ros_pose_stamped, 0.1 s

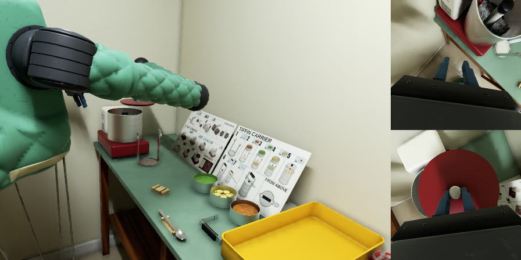R 849 269 1165, 27 35 -90, 80 -61 0, 27. L 589 421 1134, 40 4 -91, 9 -100 0, 32. Base. Camera -311 -850 1442, 82 51 -27, 54 -84 7
right_pose: {position: {x: 0.8489, y: 0.2690, z: 1.1649}, orientation: {x: -0.872, y: -0.433, z: -0.204, w: 0.100}}
right_gripper: {position: 0.0268}
left_pose: {position: {x: 0.5886, y: 0.4211, z: 1.1338}, orientation: {x: -0.977, y: -0.044, z: -0.207, w: 0.009}}
left_gripper: {position: 0.0320}
base: {forward: 0.0000, left: 0.0000, turn_left: 0.000}

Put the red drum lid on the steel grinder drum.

right_pose: {position: {x: 0.8366, y: 0.2905, z: 1.1339}, orientation: {x: -0.850, y: -0.474, z: -0.203, w: 0.110}}
right_gripper: {position: 0.0001}
left_pose: {position: {x: 0.5886, y: 0.4213, z: 1.1337}, orientation: {x: -0.977, y: -0.044, z: -0.207, w: 0.009}}
